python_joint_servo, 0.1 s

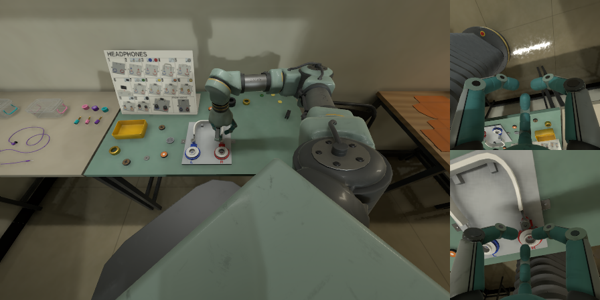R joints 69 63 -76 119 -137 110 15, 410 -317 80, 0 0 -100, -100 -8 0, 26, tips 0 -21 133, 18 10 133, -18 11 132. L joints 74 80 -60 134 -127 127 74, 314 369 199, 0 0 -100, 42 91 0, 22, tips 0 19 133, 17 -10 132, -17 -9 133. Torso joints 361. Base. Head -41 55. Camera 78 -47 584, 42 -37 -82, -66 -75 0
right.servo_j([1.196, 1.095, -1.321, 2.079, -2.386, 1.918, 0.268])
right.gripper.move(0.026)
right.move_thumb(0.000, -0.021, 0.133)
right.move_index(0.018, 0.010, 0.133)
right.move_middle(-0.018, 0.011, 0.132)
left.servo_j([1.294, 1.400, -1.051, 2.346, -2.223, 2.224, 1.289])
left.gripper.move(0.022)
left.move_thumb(0.000, 0.019, 0.133)
left.move_index(0.017, -0.010, 0.132)
left.move_middle(-0.017, -0.009, 0.133)
torso.move(0.361)
base.move(0.000, 0.000, 0.000)
head.move(-0.718, 0.967)

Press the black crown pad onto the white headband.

right.servo_j([1.252, 1.097, -1.315, 2.089, -2.363, 1.976, 0.246])
right.move_middle(-0.017, 0.010, 0.132)
left.move_thumb(0.000, 0.018, 0.133)
left.move_middle(-0.016, -0.009, 0.133)
head.move(-0.716, 0.967)
